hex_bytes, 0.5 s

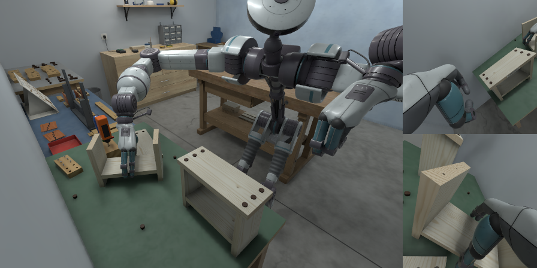R -299 575 687, -7 100 -1, 15 0 -99, 119, tips 22 -15 151, 30 130 153, 6 130 155. L 292 291 386, 0 100 0, 81 0 58, 6, tips 24 -39 133, 26 -78 136, 9 -54 93. Base. Camera 646, 0 53 85, 100 0 0

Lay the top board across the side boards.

7F880079A8008008000007FD81280E7F47E88087FF7E0801800800800800800800F24800800800800800800800800800800800800
